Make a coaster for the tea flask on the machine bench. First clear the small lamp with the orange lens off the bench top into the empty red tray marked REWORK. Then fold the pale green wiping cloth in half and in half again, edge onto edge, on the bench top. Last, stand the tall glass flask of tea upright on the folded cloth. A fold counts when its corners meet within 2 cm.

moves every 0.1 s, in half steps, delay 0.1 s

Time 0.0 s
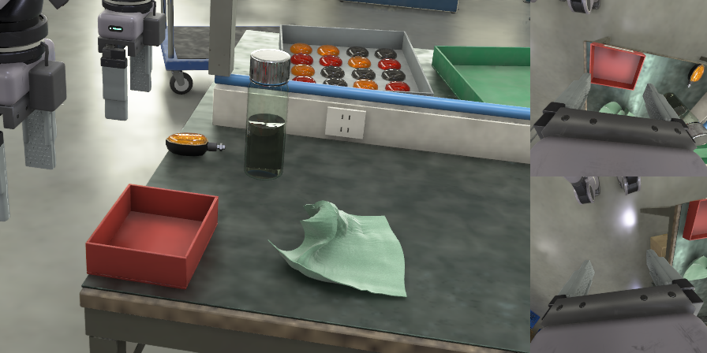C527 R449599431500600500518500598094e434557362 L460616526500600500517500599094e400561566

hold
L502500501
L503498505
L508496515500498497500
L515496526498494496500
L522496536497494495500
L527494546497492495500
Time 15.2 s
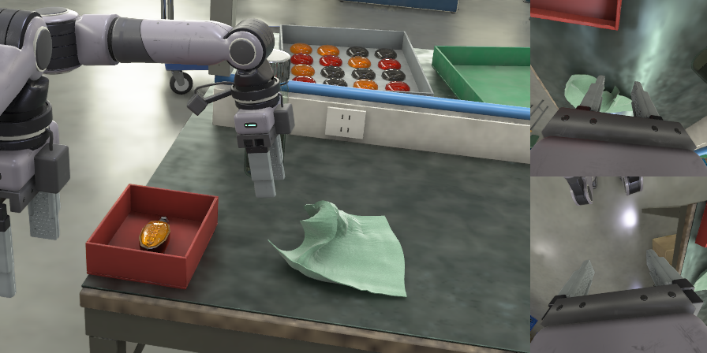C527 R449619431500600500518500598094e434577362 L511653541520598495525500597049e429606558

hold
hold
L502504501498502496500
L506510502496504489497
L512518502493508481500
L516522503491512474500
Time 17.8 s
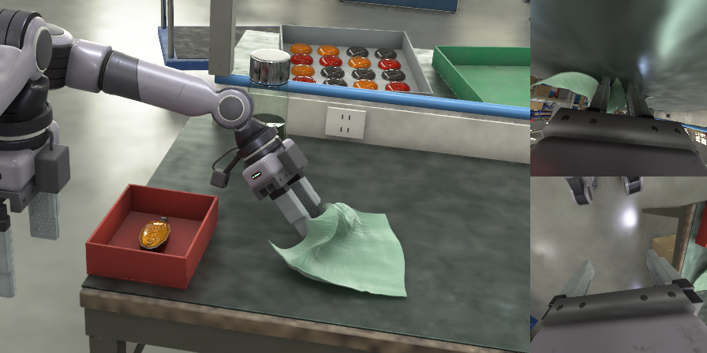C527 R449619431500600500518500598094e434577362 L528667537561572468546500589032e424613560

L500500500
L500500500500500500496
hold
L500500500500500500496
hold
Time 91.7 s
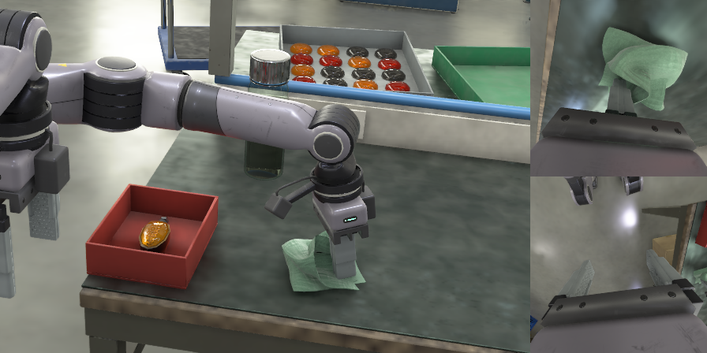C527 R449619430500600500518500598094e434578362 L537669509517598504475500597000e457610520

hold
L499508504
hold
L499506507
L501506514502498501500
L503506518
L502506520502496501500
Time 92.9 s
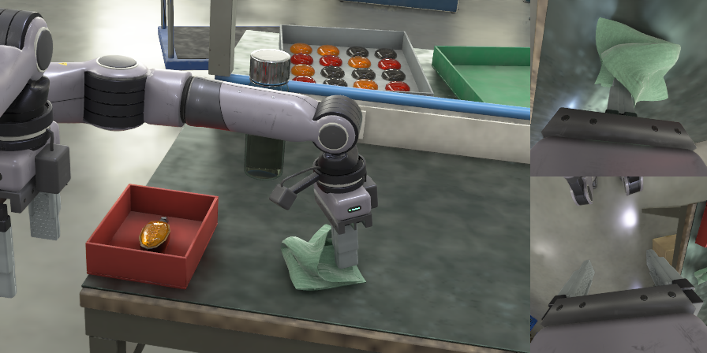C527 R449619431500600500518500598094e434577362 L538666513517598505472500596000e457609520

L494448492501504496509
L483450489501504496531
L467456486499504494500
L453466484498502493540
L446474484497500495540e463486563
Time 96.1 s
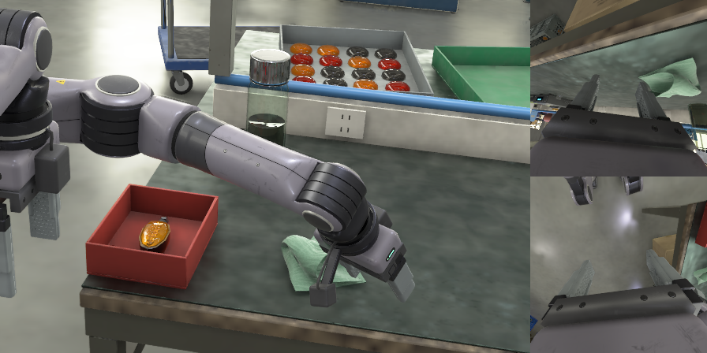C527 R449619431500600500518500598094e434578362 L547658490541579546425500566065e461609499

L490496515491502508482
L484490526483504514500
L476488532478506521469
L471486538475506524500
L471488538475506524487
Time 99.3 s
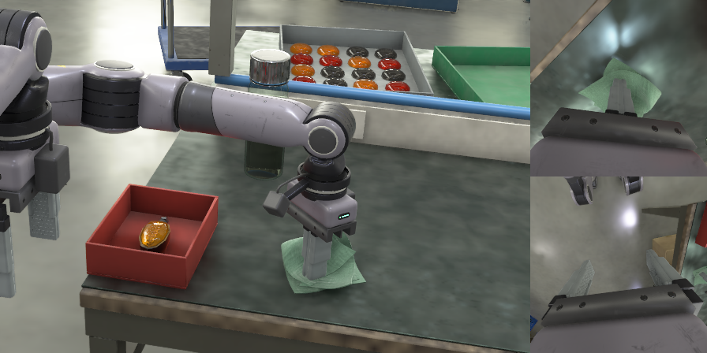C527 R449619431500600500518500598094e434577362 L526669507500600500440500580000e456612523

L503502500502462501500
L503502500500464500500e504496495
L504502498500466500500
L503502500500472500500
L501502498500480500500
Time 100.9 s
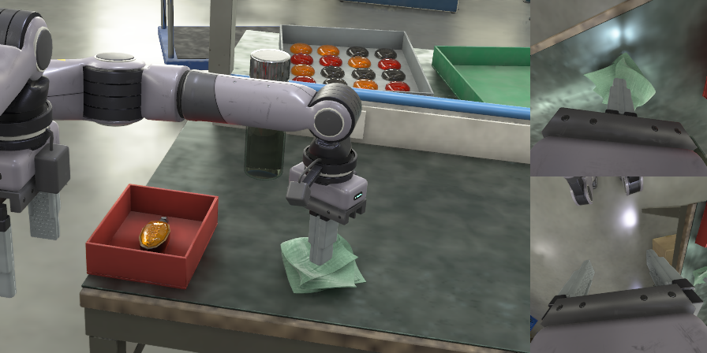C527 R449619431500600500518500598094e434577362 L528661507502600502425500566000e457609521

L516484493506532489500
L516486493506532489500
L515488494508534491500
L516486493506532492500e500486500
L516486493506530492500
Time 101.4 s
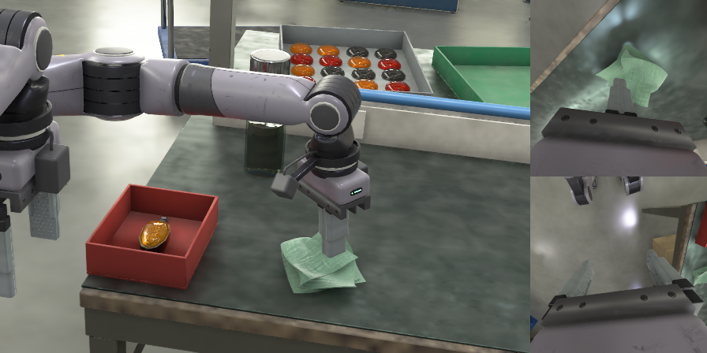C527 R449619431500600500518500598094e434577362 L532657505512599506448501586000e456607522

L512488495504524493500
L507494495504516495500
hold
hold
hold
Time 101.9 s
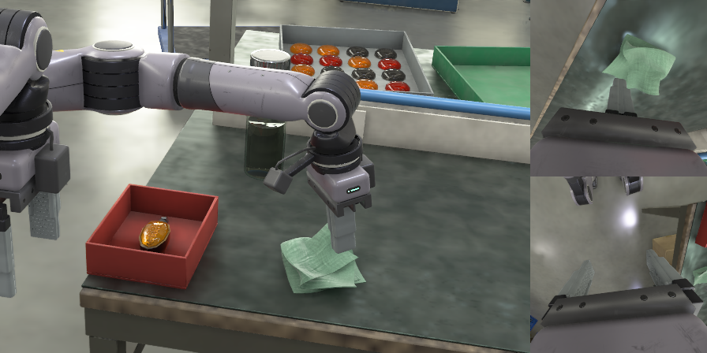C527 R449619431500600500518500598094e434577362 L535655503518598507465499594000e456605522

L500506500500506500500
L504512498500514500500
L505520497499522502500
L507526495499530502500
L507530495499534502500
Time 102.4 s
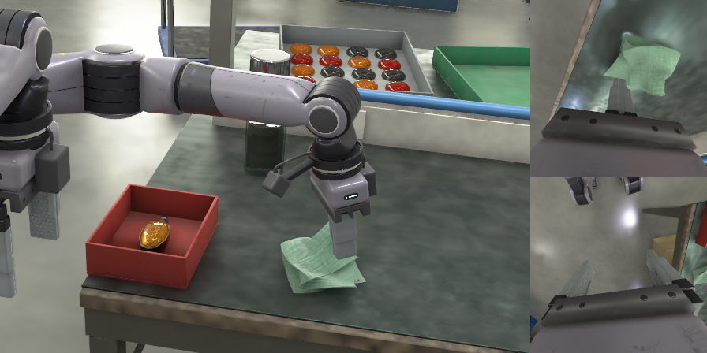C527 R449619431500600500518500598094e434577362 L536658503518598505476500597000e456606522

L508532494500534500500
L508532494500532500500
L507530495500528500500
L504528498500520500500
L502528501
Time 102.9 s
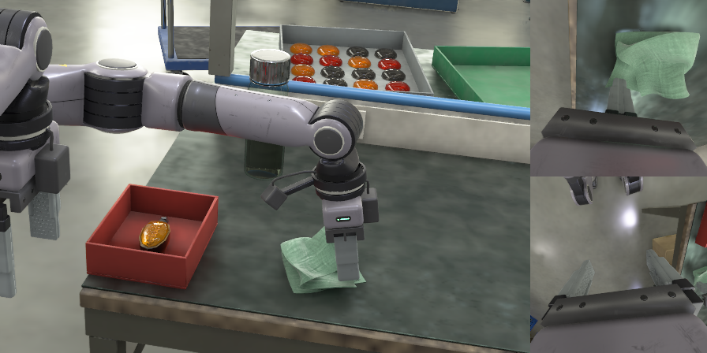C527 R449619431500600500518500598094e434577362 L537666502518598499504500600000e457610519

L501522506500496500500
L501514511500486500500
L502508520500476500500
L502508525500468500500
L500508528503464500500
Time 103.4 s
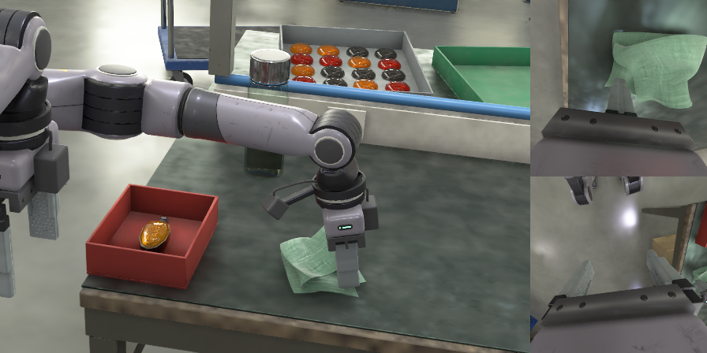C527 R449619430500600500518500598094e434577362 L538669504518598500495500600000e457612518

L500508531503462500500
L500508531502464501500
L500508528500466500500
L499506523501472498500
L500506518503480500500
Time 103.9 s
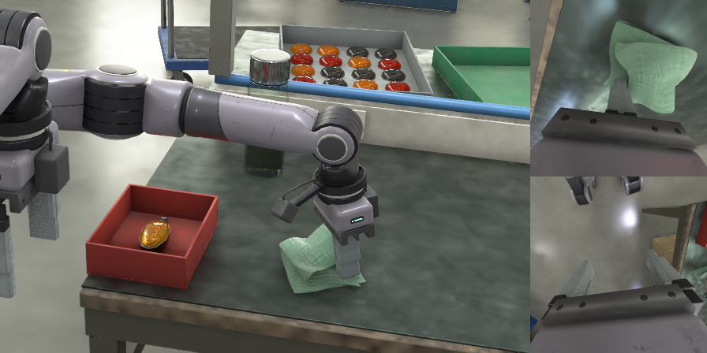C527 R449619430500600500518500598094e434577362 L538669510518598506465501594000e457612518

L499508510502490501500
hold
hold
L500496503
L500484503
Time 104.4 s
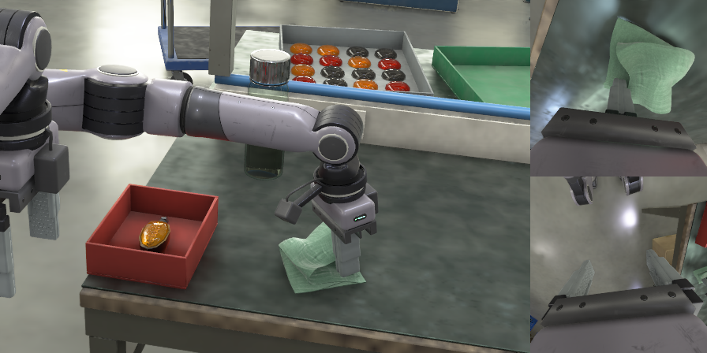C527 R449619430500600500518500598094e434577362 L538669511517598508459500591000e457612518

L500470500501496498500
L498458499501494498500e495474512
L491450498501486496500
L482448500502480494500
L471456504505474494500
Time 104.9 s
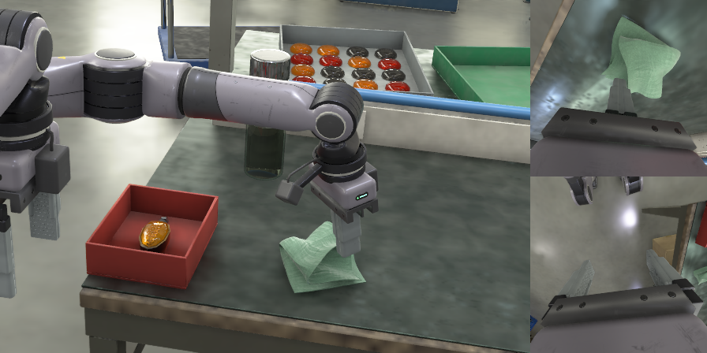C527 R449619430500600500518500598094e434577362 L537659511519598510452500588000e457607521

L464466506505470494500
L468478504505474494500
L478484505504482495500
L489492501
hold
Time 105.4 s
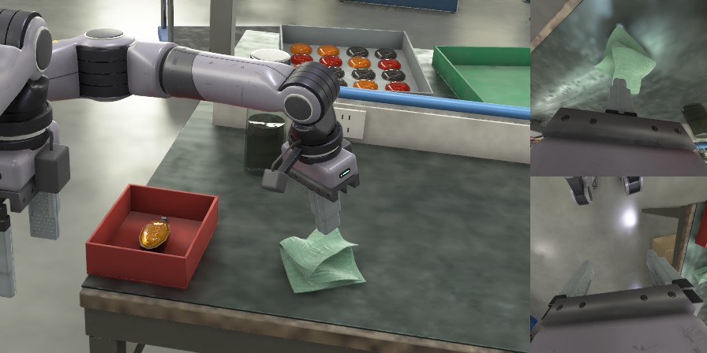C527 R449619431500600500518500598094e434577362 L530652512521596518435500576000e452604531

hold
hold
L505510504499500502500
L511520509497500503500
L517532517495500506500
L522536521495500506500
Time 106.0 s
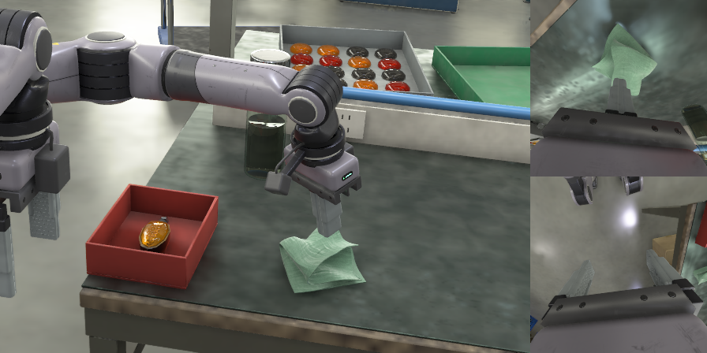C527 R449619431500600500518500598094e434577362 L531654513519597517435500576000e453605530

L519538521496498505500
L516534518496498502500
L510528516
L506526515
L504524514500500500500
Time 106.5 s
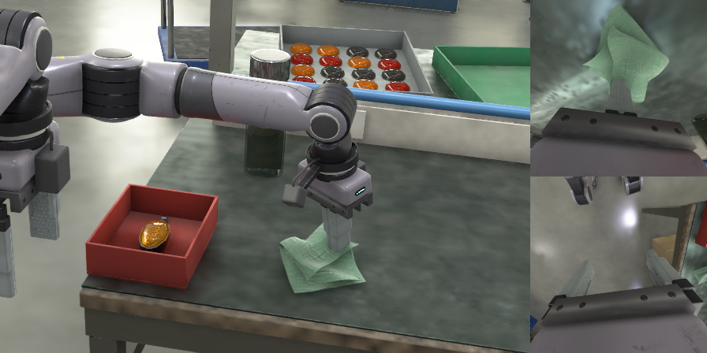C527 R449619431500600500518500598094e434577362 L535663518516598514435500576000e455609525

L506524515500498500500
L504522514
L504518511
L502510507
hold
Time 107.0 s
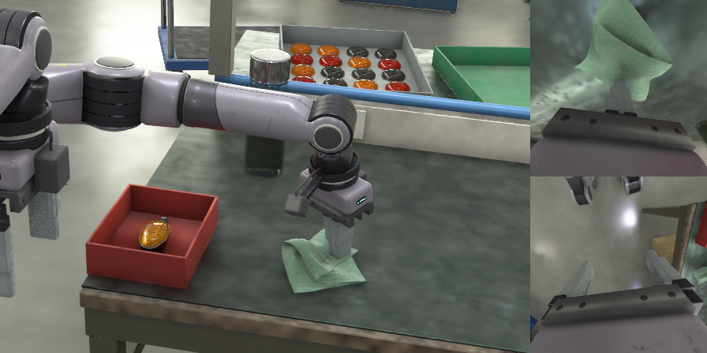C527 R449619430500600500518500598094e434577362 L536668521516598513434501575000e456611523

hold
L498508499502506501500
L498508493500514503500
L497508482499524504500
L495508472498532506500
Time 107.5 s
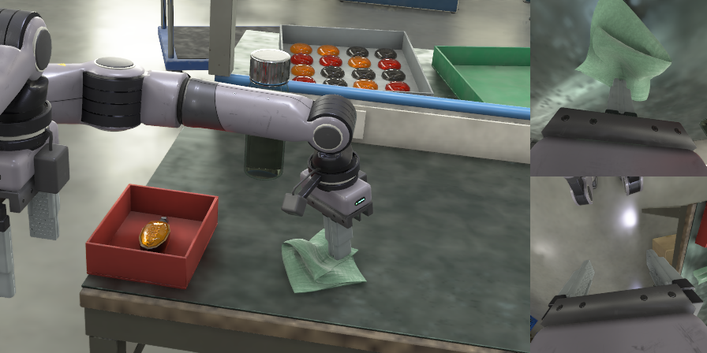C527 R449619431500600500518500598094e434577362 L536668521516598512439500579000e456611523

L495508465498536506500
L497508466496538505500
L497508463496538505500
L497508466498536506500
L498508465498534506500e506496484
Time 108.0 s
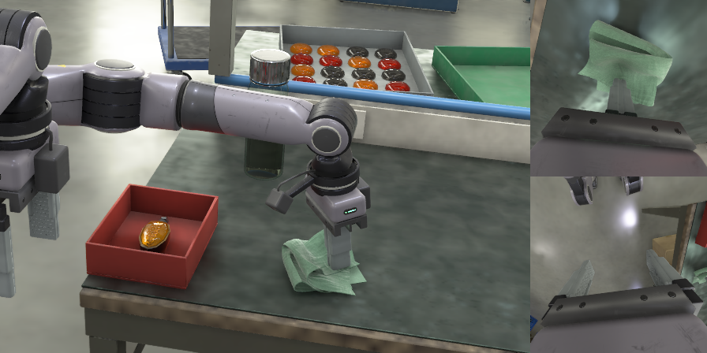C527 R449619431500600500518500598094e434577362 L535668513515599506467499595000e456612523

L498508467498532506500
L500508472499526504500
L501508477499520502500
hold
L499508494499504502500
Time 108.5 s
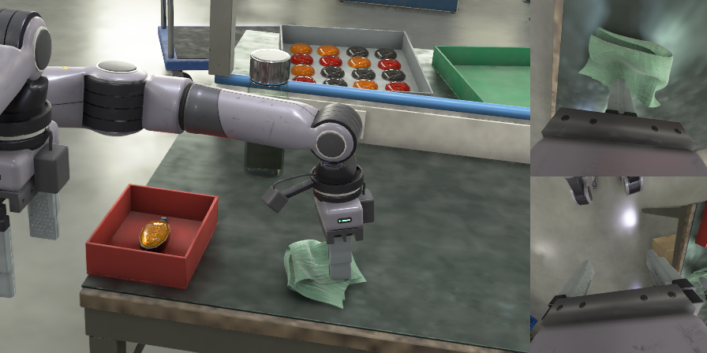C527 R449619430500600500518500598094e434577362 L535668507513599502490499599000e457611519

hold
L499508494
L500508497
L499508502498494499500
L499508507498486499500
L500508518500478497500
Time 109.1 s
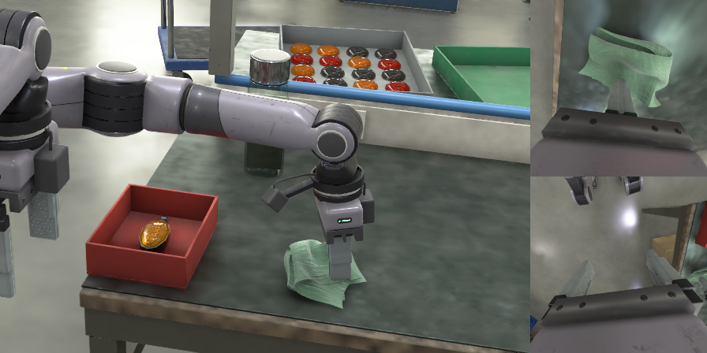C527 R449619430500600500518500598094e434577362 L535668507513599502489499599000e457611519

L500508528501472498500
L500508534503468497500
L500508534503466497500
L500508534503466497500
L503508534503466497500
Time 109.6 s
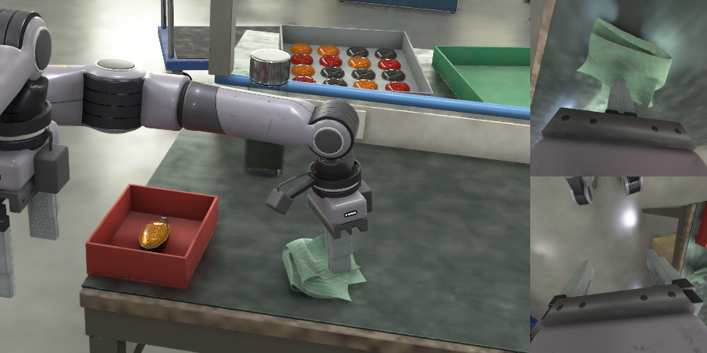C527 R449619430500600500518500598094e434577362 L535668512514599505465500594000e456611521

L503506528503472497500
L502506520503480497500
L501508514
hold
hold
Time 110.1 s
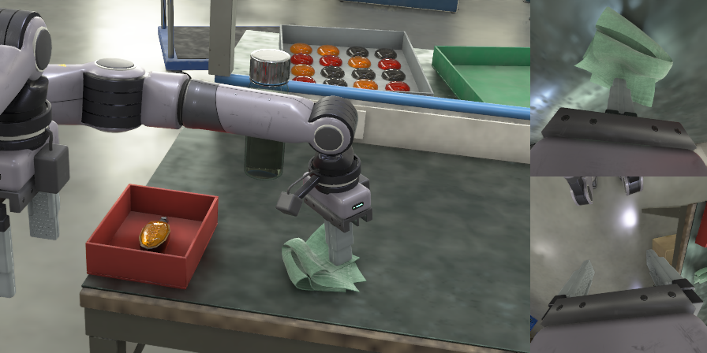C527 R449619430500600500518500598094e434577362 L536668517516598509447501585000e456611522

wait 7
L504506511504498498500
L509506518505496497500
L512506520505494494500
L513506519505494494500
L513506519505494494500
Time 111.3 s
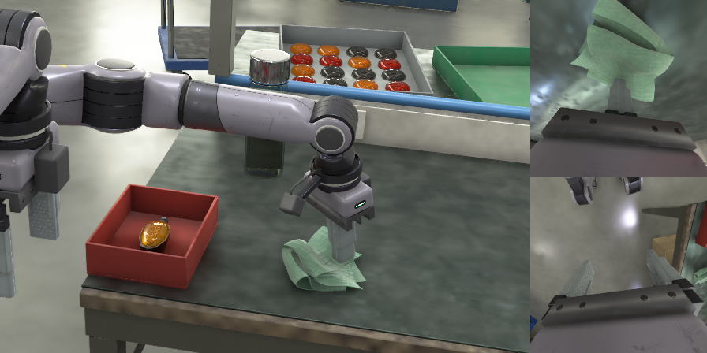C527 R449619430500600500518500598094e434577362 L538668520518598512445500583000e456611521

L512504517505496494500
hold
hold
hold
hold
hold
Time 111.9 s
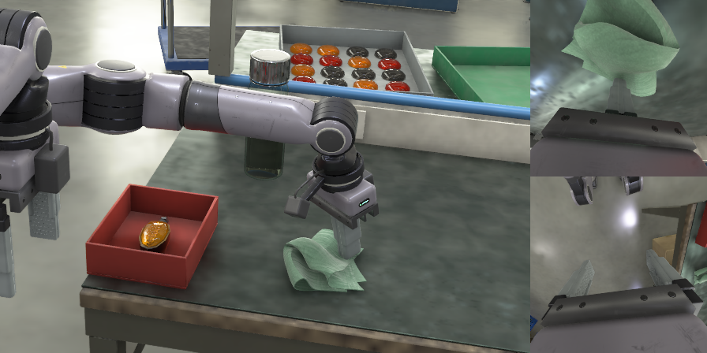C527 R449619431500600500518500598094e434577362 L540668523521597515442500582000e456612521

L500492500
L498482499
L497470497499500502500
L494460492497502503500
L486458483498508506500
L475460474496514507500e491476526
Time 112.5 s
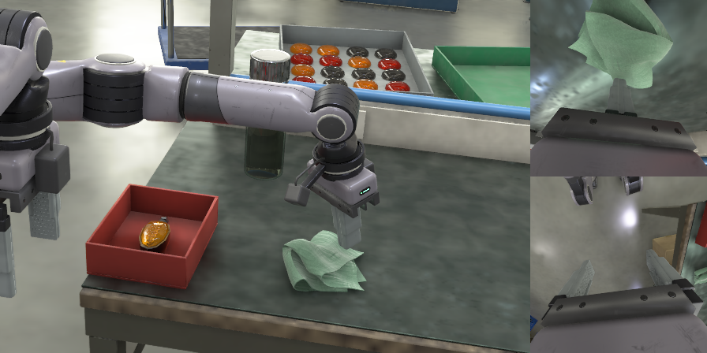C527 R449619431500600500518500598094e434577362 L539663522520597514443500582000e456609522

L466464466494520511500
L457472461493524512500
L449488455493528515500
L446502455494528516500
L446512455493526518500
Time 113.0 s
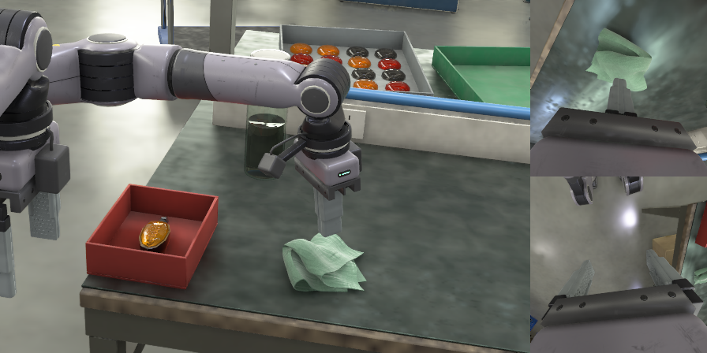C527 R449619431500600500518500598094e434577362 L529655513513599507459499591000e453605530

L448516459493524518500
L459512468494520513500
L473508480495512509500
L488504490498506506500
L495502496
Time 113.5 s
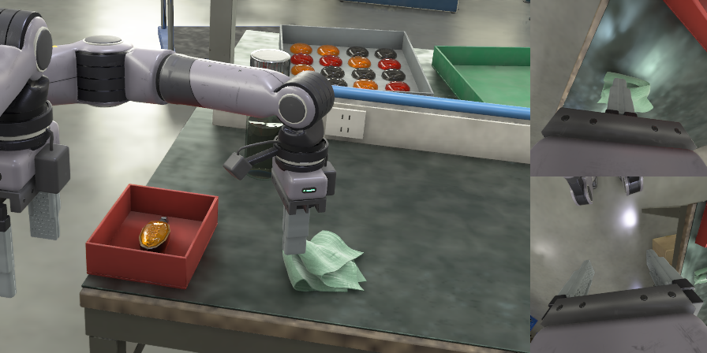C527 R449619431500600500518500598094e434577362 L518657504501600501478500597000e451607533

hold
hold
L503512500500502500500
L504524498
L507532501500502500500
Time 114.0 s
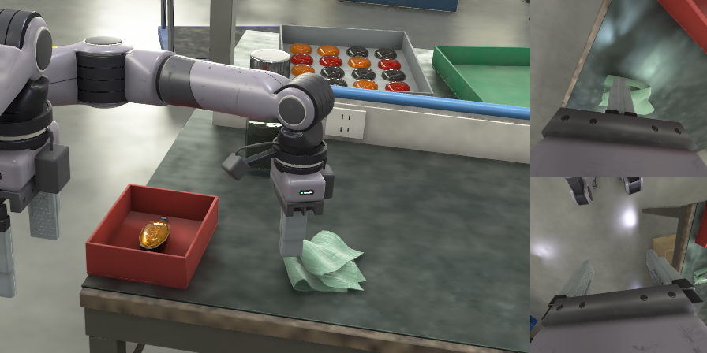C527 R449619431500600500518500598094e434577362 L517658504500600500479500598000e451608533

L510532503500500500500
L513528506500494500500
L516522508501490498500
L517518511501486498500
L515520513500484500500
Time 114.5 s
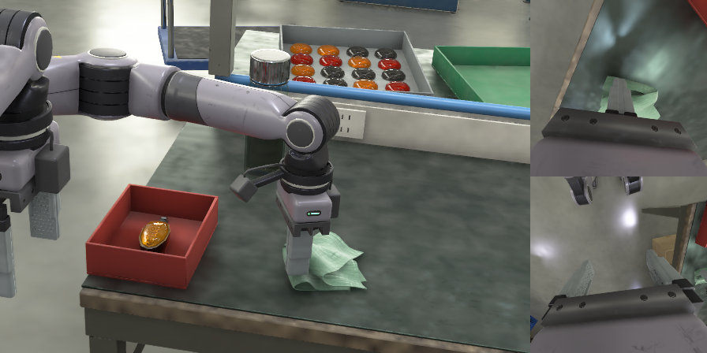C527 R449619431500600500518500598094e434577362 L520666504500600500476500597000e452611530

L514520509500484500500
L511516506500488500500
L505508504
L502506504500498500500
hold
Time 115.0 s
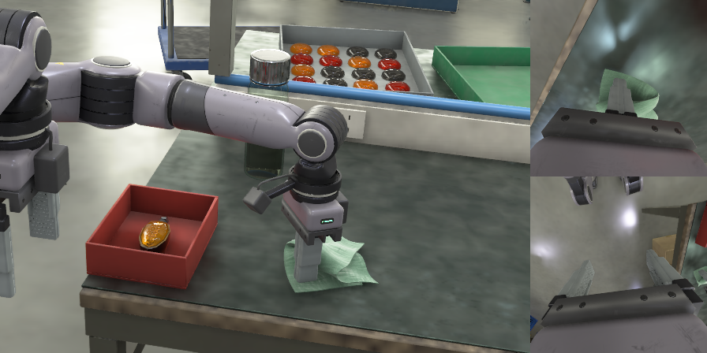C527 R449619430500600500518500598094e434577362 L523669506500600500466500594000e454613527

hold
hold
L500506503500494500500
L502506504500490500500
L502506507500488500500
L502504507502488501500
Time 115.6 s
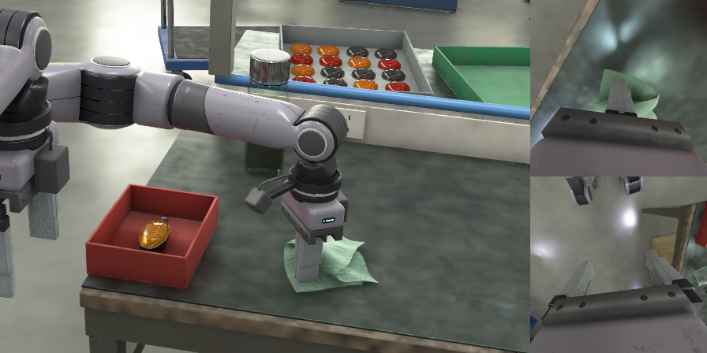C527 R449619430500600500518500598094e434577362 L523669507500600500462500592000e454613527

L501496506502490501500
L499484502503494500500e499486504
L497466497503492497500e498476512
L495454491504488493500
L495450491507482488500
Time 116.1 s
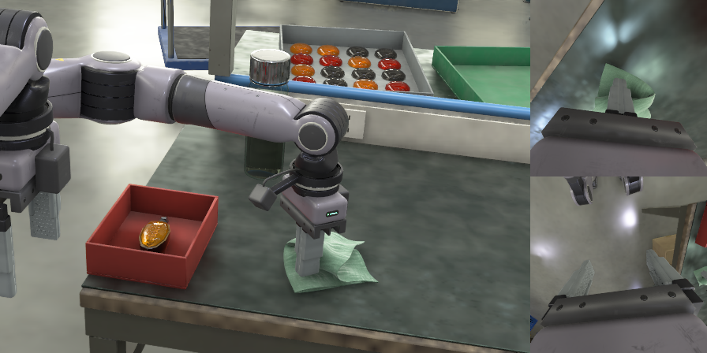C527 R449619431500600500518500598094e434577362 L523666507501600501454499589000e454610528

L496450492511480483500
L498452493513478482500
L498458493513480482500
L498468496510484485500
L497480497508490491500
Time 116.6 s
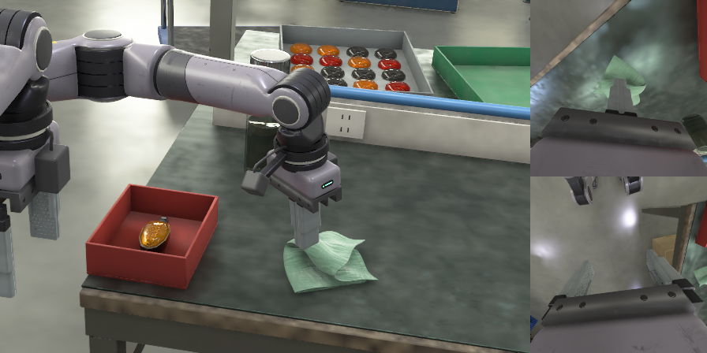C527 R449619431500600500518500598094e434577362 L522653505514598512439500579000e451605533

L498490499504494495500
hold
hold
hold
L508504506500494500500
